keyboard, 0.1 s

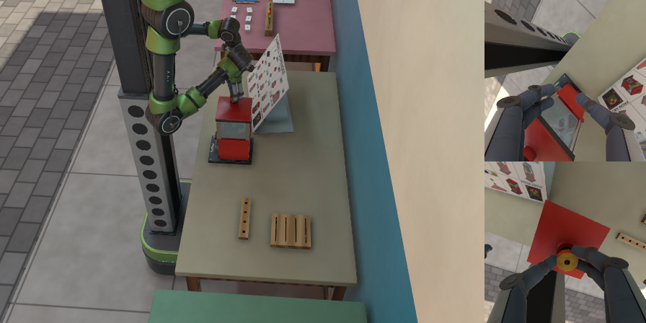R -33 1217 1476, 1 100 -1, 40 -1 -92, 20, tips 0 -18 144, 12 17 145, -12 20 146. L -67 1270 1648, -31 92 -23, 77 39 51, 32, tips 0 25 145, 12 -24 146, -12 -24 147. Base. Camera 1538, 0 74 68, 100 0 0

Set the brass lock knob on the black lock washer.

R> x15 L> x1
